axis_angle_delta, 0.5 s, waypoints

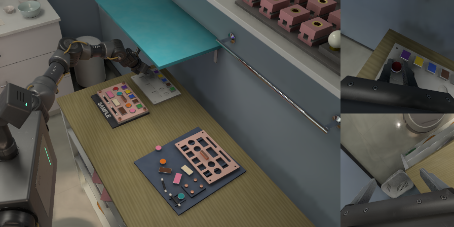R 416 -451 257, 0 0 -100, 0 100 0, 110. L 539 818 36, 52 41 -75, 62 -79 0, 25. Base. Camera 421 -803 1289, 10 71 -69, 99 -14 0

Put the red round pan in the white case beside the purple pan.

right position: 0.0 0.0 0.0
left position: 0.0 0.0 -0.7; gripper: 1.9
base: 0.0 0.0 0.0
